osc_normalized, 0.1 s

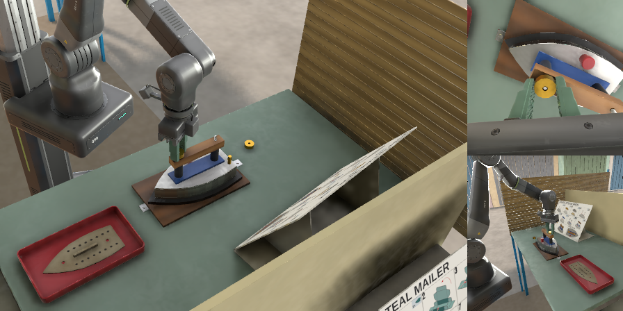R 506 -136 147, 0 0 -100, -9 100 0, 26. Base. Camera 1009 -903 1036, -30 65 -70, 87 48 7

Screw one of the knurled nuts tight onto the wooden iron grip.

[0.000, 0.000, 0.000, 0.000, 0.000, 0.000, 1.00, 0.000, 0.000, 0.000]
